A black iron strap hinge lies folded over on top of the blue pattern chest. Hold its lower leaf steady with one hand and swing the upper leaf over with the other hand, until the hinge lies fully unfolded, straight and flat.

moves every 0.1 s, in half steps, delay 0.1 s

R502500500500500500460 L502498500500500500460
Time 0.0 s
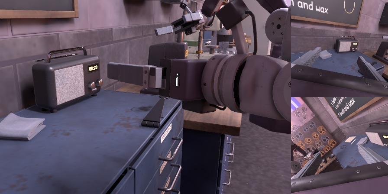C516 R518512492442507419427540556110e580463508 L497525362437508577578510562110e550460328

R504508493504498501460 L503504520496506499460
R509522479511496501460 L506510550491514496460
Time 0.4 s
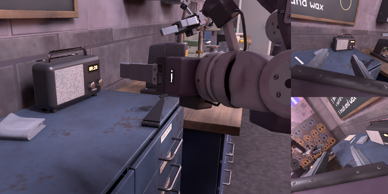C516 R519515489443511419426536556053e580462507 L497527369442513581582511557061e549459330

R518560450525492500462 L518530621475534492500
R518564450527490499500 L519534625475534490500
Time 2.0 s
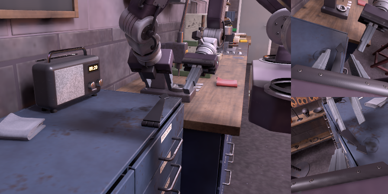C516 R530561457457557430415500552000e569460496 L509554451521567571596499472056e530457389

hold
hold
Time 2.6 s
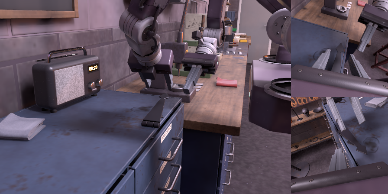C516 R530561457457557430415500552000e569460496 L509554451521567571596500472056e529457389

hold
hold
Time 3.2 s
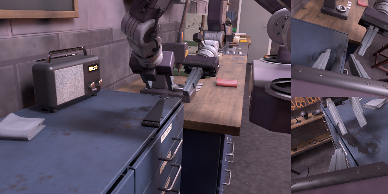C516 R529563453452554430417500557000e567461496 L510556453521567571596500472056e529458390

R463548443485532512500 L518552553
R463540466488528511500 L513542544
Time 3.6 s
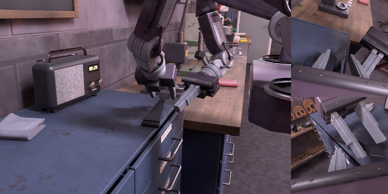C516 R521572443436543437430500571000e551480496 L513566464521567571596500472056e526465399

R495502497499504502500
hold
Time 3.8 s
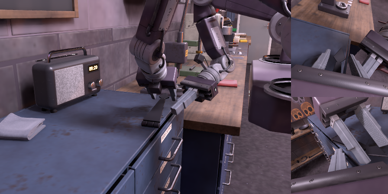C516 R519573443433541438432500573000e548484495 L513568465521567571596500472056e525466401

L501498498500500500477
hold
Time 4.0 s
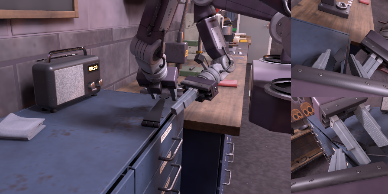C516 R519573443433541438432500573000e548484495 L514568465521567571596500472056e525466401

hold
hold
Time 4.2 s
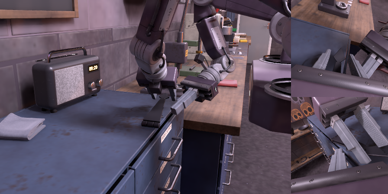C516 R519573443433541438432500573000e548484495 L513568465521567571596500472038e525466401

hold
hold
R483500504 L500476492
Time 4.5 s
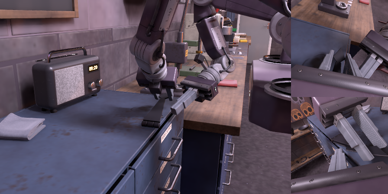C516 R519573443433541438432500573000e548484495 L513568465521567571596500472036e525466401

R463500509 L498454486498500500500
R453498512 L498450482
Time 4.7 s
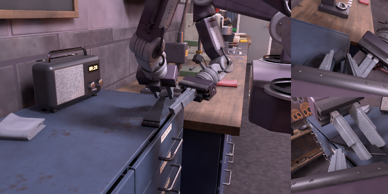C516 R517573444433541438432500573000e548484495 L513565464521567571596500472036e526465400

R455500511 L498460484
R469508510 L499476490
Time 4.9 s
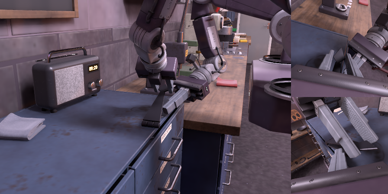C516 R512573445433541438432500573000e548483493 L513560463521568571596500472036e529461398

R487514505
R497510503
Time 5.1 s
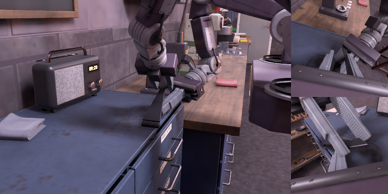C516 R509574446433541438432500573000e547483492 L513558462521568571596500472036e530459397

hold
hold
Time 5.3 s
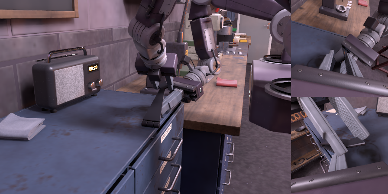C516 R508574446433540438432500573000e547484493 L513558462521568571596500472036e530459397

hold
R503506497 L497476488
L493452473
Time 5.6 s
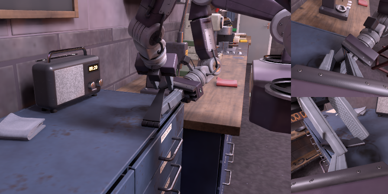C516 R508574446433540438432500573000e547484493 L513558462521568571596500472036e530459397

L488434453
L484426438498500500500
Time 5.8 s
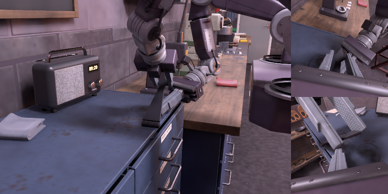C516 R508574446433540438432500573000e547484492 L512554459521568570596500472036e532457394

L478430423
L476438415
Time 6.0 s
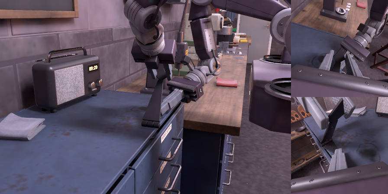C516 R508574446433540438432500573000e547484492 L510546453521568570596500472036e535453389

L474452407
L473466404498500500500
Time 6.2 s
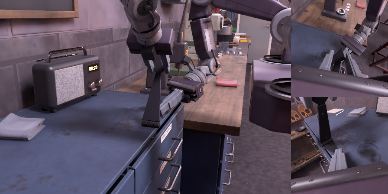C516 R508574446433540438432500573000e547484492 L508540445521568570596500472036e538450384

L473480402
L472494400
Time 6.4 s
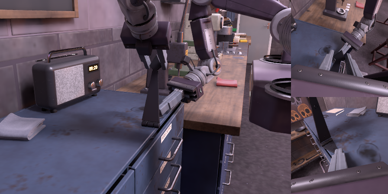C516 R508574446433540438432500573000e547484492 L505536435521569570596500472036e538449379

L472510400497500503500
L472522400
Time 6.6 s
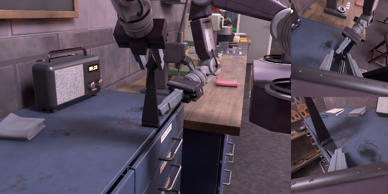C516 R508574446433540438432500573000e547484492 L502536424521569570596500472036e537449375

L473538404
L475550409
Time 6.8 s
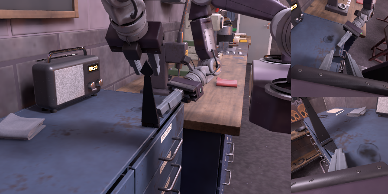C516 R508574446433540438432500573000e547484492 L499538414520570569596500472036e535451370

L477564419496500501500
L481574426
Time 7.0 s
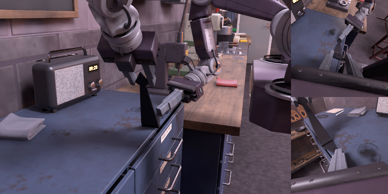C516 R508574446433540438432500573000e547484492 L496543405520569569596500472036e530454365

L484586438
L487590450496500501500
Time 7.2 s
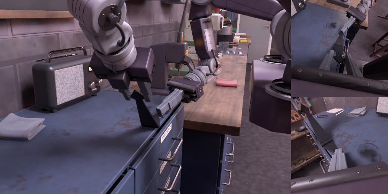C516 R508574446433540438432500573000e547484492 L494550397520570569596500472036e526459361

L491586465
L497576478496500501500
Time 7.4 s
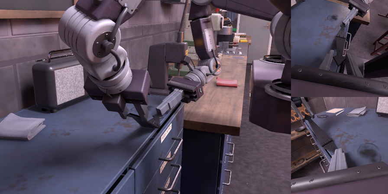C516 R508574446433540438432500573000e547484492 L492559391520570568596500472036e521465357

L499562488
L501548496496498501500
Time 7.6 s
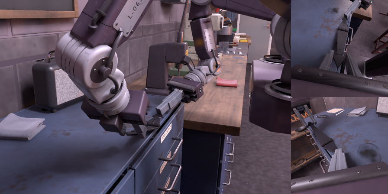C516 R508574446433540438432500573000e547484492 L491568389520571568596500472036e517471355

L501532498
L502520500498500500500
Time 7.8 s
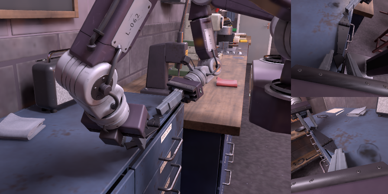C516 R508574446433540438432500573000e547484492 L491573388520571567596500472036e515474354

hold
L500502502
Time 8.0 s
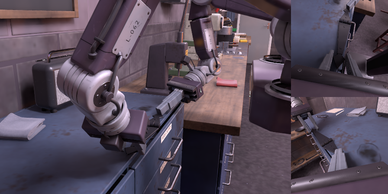C516 R508574446433540438432500573000e547484492 L491575388519572567596500472036e515476354

L500500502
hold
hold
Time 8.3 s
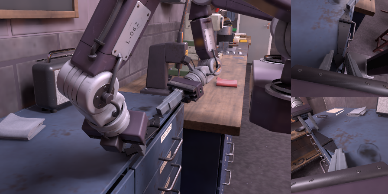C516 R508574446433540438432500573000e547484492 L491576388519572567596500472036e514476354

L500500502500500500520
hold
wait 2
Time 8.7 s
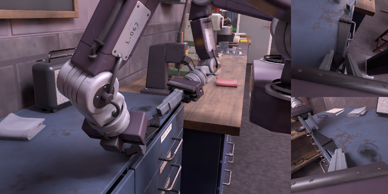C516 R508574446433540438432500573000e547484492 L491576388520572567596500472047e514476354

hold
hold
R505494503503500495500 L500486500
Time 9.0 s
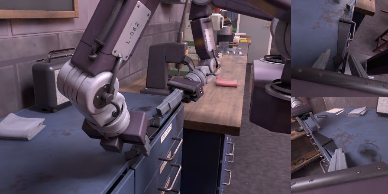C516 R508574446433540438432500573000e547484492 L491576388519572567596500472055e514476354

R508470506506498492500 L500462498
R514438513510494489540 L499432488500500500540
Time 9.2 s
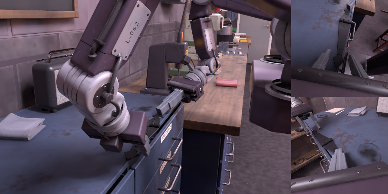C516 R508574446433541438432500573000e547483492 L491575388519572567596500472056e515475354

R527416524513492486540 L497412474500500500540
R537414532515492486540 L496408466500500500540
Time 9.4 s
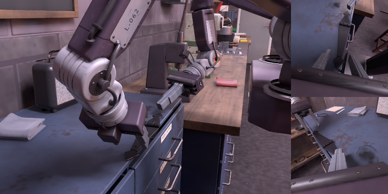C516 R509568447436545438431500572010e552474490 L490569387519572567596500472056e517471354

R537424534515492486540 L493418465500500500540
R525450527510494489540 L496444474500502500515
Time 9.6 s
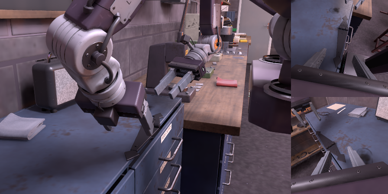C516 R513559451440552439429500570050e561461488 L490559383519572567596500473095e521467353

R512478515505496495531 L497474486
hold
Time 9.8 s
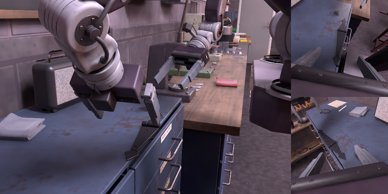C516 R516553453443557441428500569090e569454485 L489552380519572566596500472110e523464353

hold
hold
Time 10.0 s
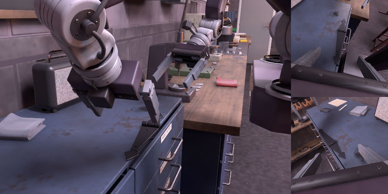C516 R516553454444558440427500568110e570453485 L489552379519572566596500472110e523464353

L504498501
hold
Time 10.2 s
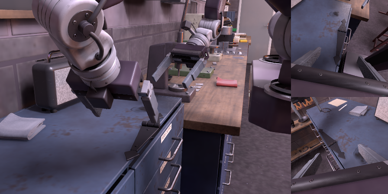C516 R515553454444558440427500568110e570453485 L488552379519572566596500472110e523465353

hold
hold
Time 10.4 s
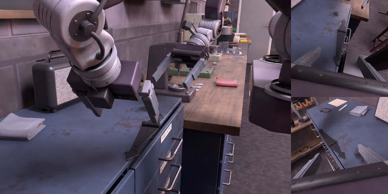C516 R516553454444557440427500568110e570453485 L489552379519572566596500472110e523465353

hold
hold
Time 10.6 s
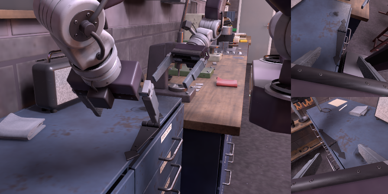C516 R516553454444557440427500568110e570453485 L489552379519572566596500472110e523465353

hold
R505498503 L503498503
hold
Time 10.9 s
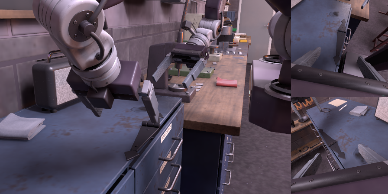C516 R516553454444557440427500568110e570453485 L489552379519572566596500472110e523465353

hold
hold
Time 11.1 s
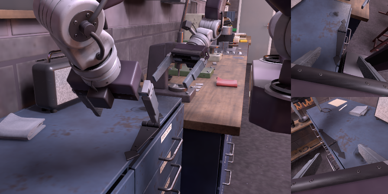C516 R516553454444557440427500568110e570453485 L489552380520572566596500472110e523465353

R502500500
hold
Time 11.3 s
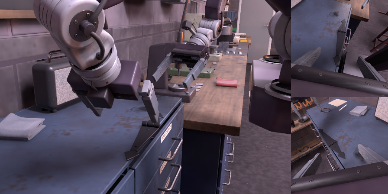C516 R516553454444557440427500568110e570453485 L489552380519572566596500472110e523465353

hold
hold
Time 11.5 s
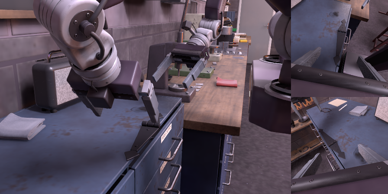C516 R516553454444557440427500568110e570453485 L489552380519572566596500472110e523465353

hold
hold
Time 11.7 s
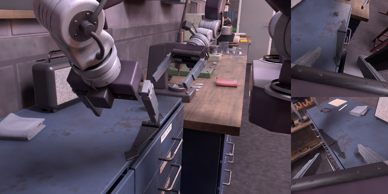C516 R516553454444557440427500568110e570453485 L489552380519572566596500472110e523465353

hold
hold
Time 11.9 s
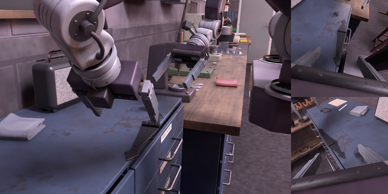C516 R516553454444557440427500568110e570453485 L489552380519572566596500472110e523465353

done
